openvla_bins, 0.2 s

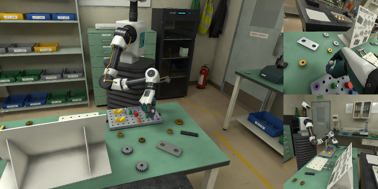R 57 112 979, 20 93 31, -52 37 -77, 5, tips 15 32 124, 16 59 125, 7 45 63, -10 42 56, -22 41 51. Base. Camera 624, 3 -89 -45

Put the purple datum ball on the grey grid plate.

146 122 150 129 120 124 0 128 128 128 128 128 128 128 128 128 128 128 128 128 128 128 128 128 128
